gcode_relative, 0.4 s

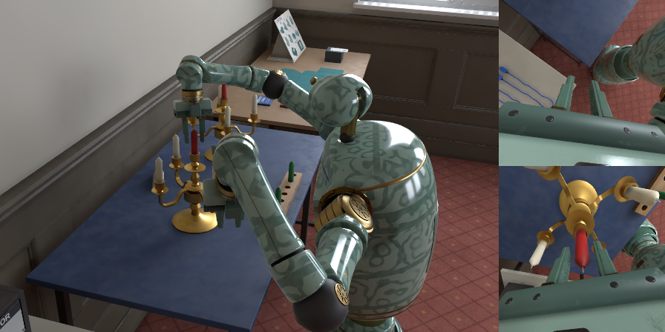R 576 -203 304, -8 15 -99, -87 -48 0, 38. L 335 351 383, 14 -41 -90, -94 -34 1, 26. Base. Camera 126 1275 985, 16 -88 -45, -98 -20 3

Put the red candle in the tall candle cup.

T1 G91 G1 X-32.2 Y-2.6 Z55.6 A0.0 B0.3 C0.0 S80.0
